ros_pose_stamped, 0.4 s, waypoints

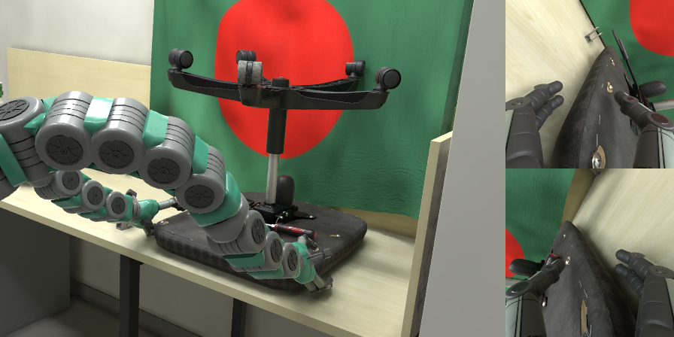R 795 -642 56, 92 -17 -34, -38 -51 -77, 73, tips 0 -45 146, 12 45 147, -12 45 147. L 877 -183 55, 90 -25 -34, 12 -63 77, 74, tips 0 45 146, 12 -47 147, -12 -47 147. Camera -406 -931 591, 90 36 -25, 39 -92 7
right_pose: {position: {x: 0.7945, y: -0.6420, z: 0.0565}, orientation: {x: -0.689, y: 0.443, z: -0.530, w: 0.218}}
right_gripper: {position: 0.0728}
right_thumb: {thumb_x: 0.0000, thumb_y: -0.0448, thumb_z: 0.1461}
right_index: {index_x: 0.0115, index_y: 0.0452, index_z: 0.1468}
right_middle: {middle_x: -0.0115, middle_y: 0.0452, middle_z: 0.1468}
left_pose: {position: {x: 0.8774, y: -0.1826, z: 0.0553}, orientation: {x: 0.772, y: 0.276, z: 0.468, w: 0.330}}
left_gripper: {position: 0.0745}
left_thumb: {thumb_x: 0.0000, thumb_y: 0.0449, thumb_z: 0.1459}
left_index: {index_x: 0.0115, index_y: -0.0467, index_z: 0.1470}
left_middle: {middle_x: -0.0115, middle_y: -0.0467, middle_z: 0.1470}

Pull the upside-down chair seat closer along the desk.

right_pose: {position: {x: 0.7951, y: -0.6331, z: 0.0545}, orientation: {x: -0.690, y: 0.443, z: -0.526, w: 0.224}}
right_gripper: {position: 0.0743}
right_thumb: {thumb_x: 0.0000, thumb_y: -0.0468, thumb_z: 0.1461}
right_index: {index_x: 0.0115, index_y: 0.0467, index_z: 0.1468}
right_middle: {middle_x: -0.0115, middle_y: 0.0466, middle_z: 0.1468}
left_pose: {position: {x: 0.8768, y: -0.1915, z: 0.0533}, orientation: {x: 0.771, y: 0.277, z: 0.469, w: 0.330}}
left_gripper: {position: 0.0747}
left_thumb: {thumb_x: 0.0000, thumb_y: 0.0468, thumb_z: 0.1458}
left_index: {index_x: 0.0115, index_y: -0.0455, index_z: 0.1470}
left_middle: {middle_x: -0.0115, middle_y: -0.0450, middle_z: 0.1470}
